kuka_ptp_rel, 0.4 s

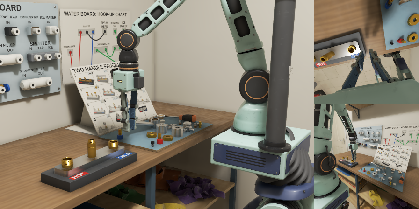R joints -21 15 6 117 -2 48 27, 397 175 118, 0 0 -100, 1 -100 0, 21. Torso joints 271. Base. Camera -403 1182 467, 55 -81 -21, -82 -57 1

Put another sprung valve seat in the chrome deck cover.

PTP_REL {A1 9.45, A2 -2.85, A3 -3.91, A4 7.78, A5 1.21, A6 -5.10, A7 -13.97}
